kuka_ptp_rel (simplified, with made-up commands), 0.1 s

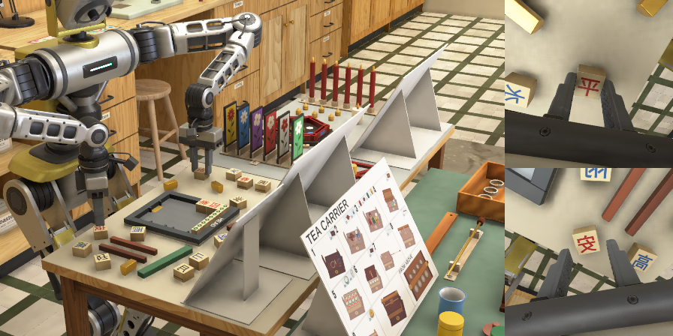R joints 108 61 -126 136 -98 70 24, 299 -220 58, -1 0 -100, 76 -65 -1, 43. L joints 100 51 -125 137 -106 67 7, 282 182 28, 0 0 -100, -99 -17 0, 31. Torso joints 378. Base. Camera 1509 -1317 879, -53 75 -40, 82 58 0

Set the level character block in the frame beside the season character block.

L: PTP_REL {A1 0.33, A2 0.10, A3 0.17, A4 0.16, A5 0.45, A6 0.20, A7 -0.14}
L: GRIP(24.0)
